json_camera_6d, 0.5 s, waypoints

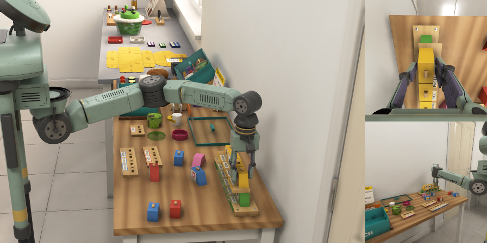R 194 170 1680, -3 92 40, -99 3 -13, 43. Base. Camera 926, 3 -92 -40
{"arm": {"position": [0.194, 0.170, 1.680], "rotation": [0.128, 0.397, -0.909, -0.991, 0.028, -0.128], "gripper": 0.043}, "base": [0.000, 0.000, 0.000]}

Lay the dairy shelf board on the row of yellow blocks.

{"arm": {"position": [0.179, 0.125, 1.672], "rotation": [0.128, 0.404, -0.906, -0.991, 0.024, -0.129], "gripper": 0.068}, "base": [0.000, 0.000, 0.000]}
